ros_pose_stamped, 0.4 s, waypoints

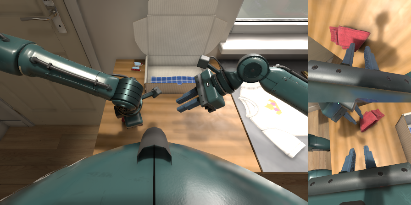R 385 -85 144, 0 70 -71, 100 -1 -1, 22. L 390 79 68, 31 9 -95, -90 -28 -32, 24. Base. Head 0 53. Camera 104 0 529, 60 0 -80, 0 -100 0
right_pose: {position: {x: 0.3855, y: -0.0852, z: 0.1443}, orientation: {x: -0.657, y: -0.651, z: -0.267, w: 0.271}}
right_gripper: {position: 0.0217}
left_pose: {position: {x: 0.3897, y: 0.0794, z: 0.0681}, orientation: {x: -0.794, y: 0.585, z: -0.098, w: 0.130}}
left_gripper: {position: 0.0245}
base: {forward: 0.0000, left: 0.0000, turn_left: 0.000}
head: {pan: 0.000, tilt: 0.923}

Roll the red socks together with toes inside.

left_pose: {position: {x: 0.3991, y: 0.0864, z: 0.0417}, orientation: {x: -0.694, y: 0.701, z: -0.116, w: 0.114}}
left_gripper: {position: 0.0465}
